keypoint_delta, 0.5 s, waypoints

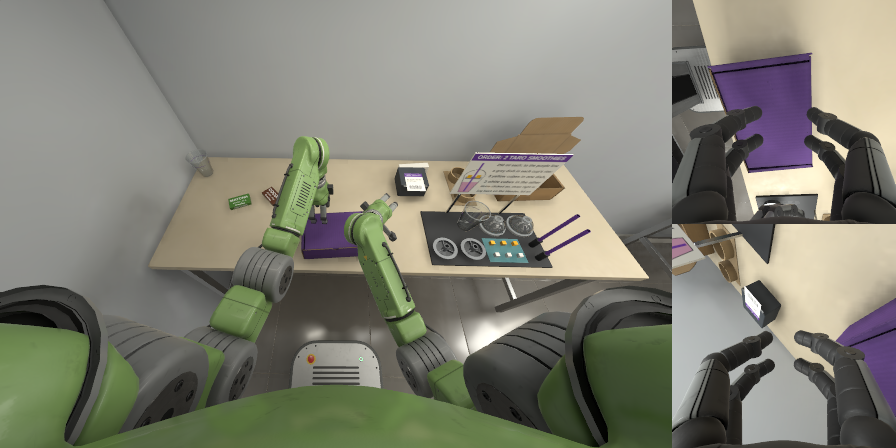R 158 614 463, 36 59 72, -64 72 -27, 23, tips 19 -20 146, 18 19 147, -18 19 147, -18 -20 146. L -51 627 455, 5 100 1, 8 -1 100, 49, tips 19 33 147, 18 -33 147, -18 -33 146, -18 33 146. Base. Head 0 57. Camera 782, 0 84 54, 100 0 0

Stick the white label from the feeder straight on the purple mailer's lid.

R571545539493447528508468528t500500500i500500500m500500500r500500500 L496495509534499488453500511t500500499i500499500m500500500r500500500 B500500500
